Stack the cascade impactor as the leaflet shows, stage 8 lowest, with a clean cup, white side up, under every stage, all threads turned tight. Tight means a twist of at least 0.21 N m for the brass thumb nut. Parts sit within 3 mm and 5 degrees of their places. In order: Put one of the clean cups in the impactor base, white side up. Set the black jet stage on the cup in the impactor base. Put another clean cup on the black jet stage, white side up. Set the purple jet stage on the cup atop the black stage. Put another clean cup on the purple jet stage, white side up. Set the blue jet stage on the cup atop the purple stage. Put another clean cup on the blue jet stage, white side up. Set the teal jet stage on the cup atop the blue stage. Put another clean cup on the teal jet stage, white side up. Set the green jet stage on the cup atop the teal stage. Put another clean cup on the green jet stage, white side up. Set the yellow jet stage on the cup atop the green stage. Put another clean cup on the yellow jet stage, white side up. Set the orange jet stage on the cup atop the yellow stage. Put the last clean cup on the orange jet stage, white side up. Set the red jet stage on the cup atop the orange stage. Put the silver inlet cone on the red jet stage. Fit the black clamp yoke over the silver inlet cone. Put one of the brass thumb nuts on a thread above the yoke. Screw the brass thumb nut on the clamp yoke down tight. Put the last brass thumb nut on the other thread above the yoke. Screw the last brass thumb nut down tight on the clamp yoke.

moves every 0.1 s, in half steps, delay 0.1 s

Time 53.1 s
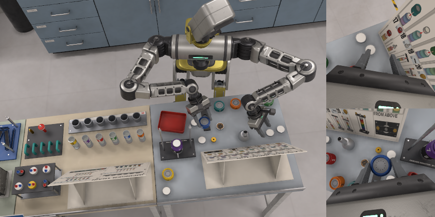C561 R516882435526582449411501455057e430828460 L600891426548583472450500413056e637826470

R393484465500536503500e437484543 L540542519497486497500
R395486466501536502500 L526528515499492498500
R401488471500534500500 L512514508
R415490478500530500500
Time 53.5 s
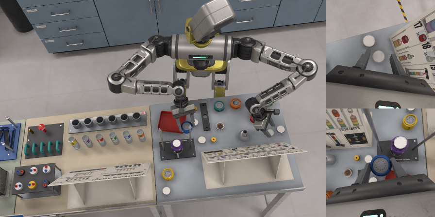C561 R494879427512582444402501480057e417827470 L606898429552582475457500410056e639829473

R439494484500522500500 L500500500
R460496490500514500500
R479498494 L500500497500498500500
L500500500
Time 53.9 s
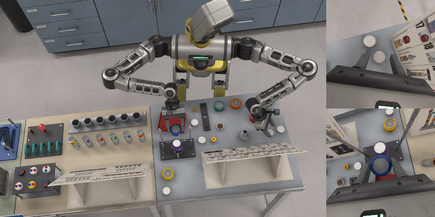C561 R485878425505582443400501491057e412827474 L606898429552582475457500410056e639829473

hold
hold
hold
hold
R500500484498502501500 L502502499
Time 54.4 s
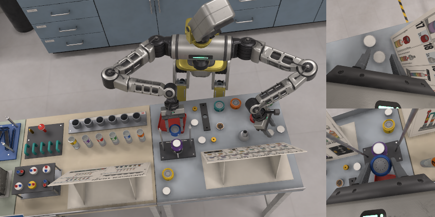C561 R485878425505582443400501491057e412827474 L606898429552582476457500410056e639829473

R503500466e511494488 L502504499
R504500452 L502508499
R505498448 L502508499500502500500
R502502453 L502510499
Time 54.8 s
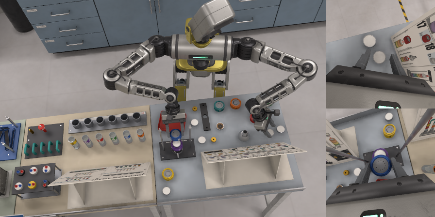C561 R485878416504582443400500492057e415827471 L607900429552582475457500410056e639830473

R503504463 L500510500
R500510476 L500510500
R501514489 L500510500
R502516496 L500510500
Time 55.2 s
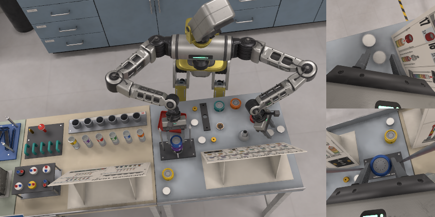C561 R486880410504582443400500492057e417828469 L607902428552582475457500410056e639830472

R502516499 L500508500
R500514500
R498508501 L500502500
hold
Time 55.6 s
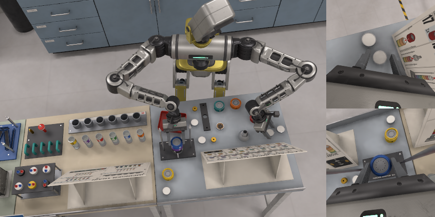C561 R486883410504582443400500492057e417830469 L607903428552582475457500410056e638831472

R500502500
hold
R500500500500500500513 L500500500500500500460
L500500500500500500460
L500500500500500500460
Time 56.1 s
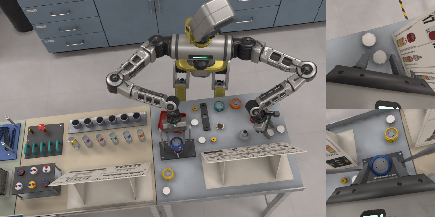C561 R486883410505582443400500492070e417830469 L607903428552582475457500410039e638831472

hold
R498494501 L498494501
R500484503 L497482500
R498468510500504500500 L487468498500502500500
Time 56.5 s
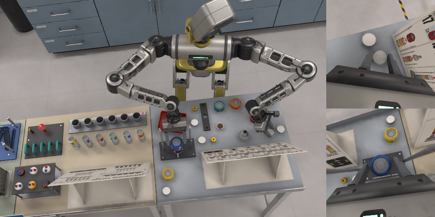C561 R486881410505582443400500492070e417829469 L607901429551582475456500410039e639830472

R495452522498508501500e498468507 L472456498500504500500
R486444539498516501500 L451446498500508500500
R469446553500526500500 L426442497500512500500
R448448553502532499504 L410446496502516499500e446462443
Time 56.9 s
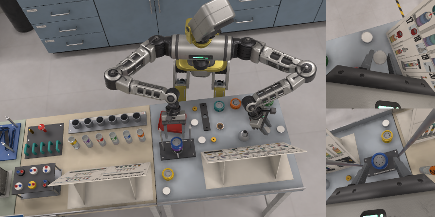C561 R482870418497581442400500504070e415823472 L596891428550582472451500413039e634826467

R429448543502530499500 L401454495502520499500e435462440
R418448531503526500500 L398460495500520500500e426470442
R415450520503524500500 L395468495500522500500e422474446
R413450509501522502500 L393474495500524500500e419470451
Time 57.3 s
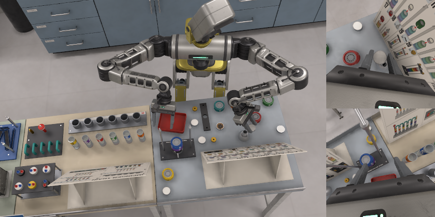C561 R466859425486582444403500524074e407819483 L575882427546582465439501421039e619819454

R409448502500520500500 L391478496498526501500e411458461
R410448493500522500500 L391482496498528501500e407460469
R412450483500522500500 L390486497500530500500
R421454473498520501500 L388488496501530502500
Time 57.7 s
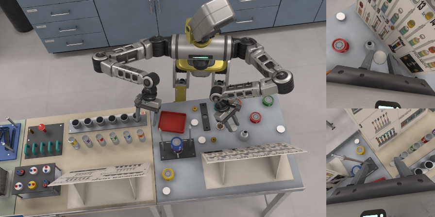C561 R447848423478582447408500539074e401818493 L551878426538582456424501435039e599812446

R430458468498520501500 L388490499501532502500
R446466467500518503500 L389490500500532500500
R464476473501512502500 L389488500498532501500
R479486481500508500500 L388488501500532503500e421494500
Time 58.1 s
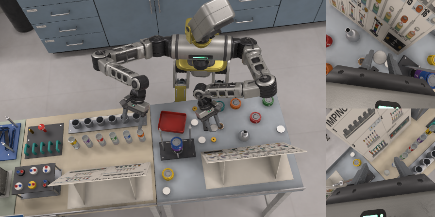C561 R435841417471582451413500550074e402817492 L527875425527582449411501454039e581812443

L388490501501532502500e422494504
L388492499500530500500
L387496494498530501500
L394498491498528501500
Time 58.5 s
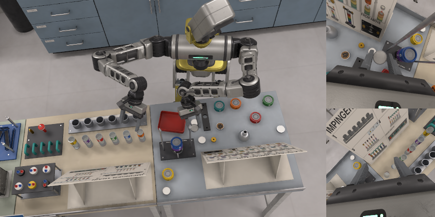C561 R434840416470582451414500551074e402817492 L503874424515582445403501476039e564812444

L407500487498526501500
L427502489500522503500
L450504490501514502500
L469502492500508500500
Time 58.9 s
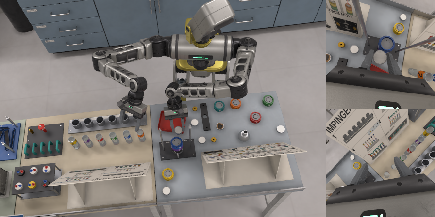C561 R434840416470582451414500551074e402817492 L486874422506582443400500491039e554815446

hold
hold
hold
hold
